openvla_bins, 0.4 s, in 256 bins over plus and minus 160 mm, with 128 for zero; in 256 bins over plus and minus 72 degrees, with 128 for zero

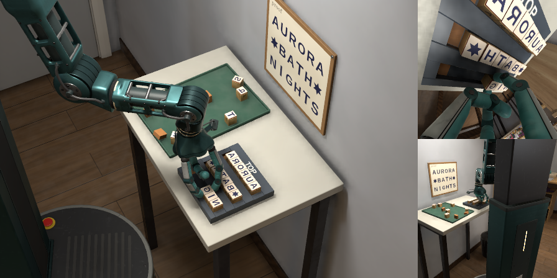R -11 112 1670, 24 90 38, 41 26 -88, 32, tips 0 29 107, 19 11 157, -19 11 157. Base. Camera 1357, -2 -67 -74

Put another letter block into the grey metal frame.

128 128 128 128 128 128 67 128 128 128 130 129 127 126 129 127 128 128 128
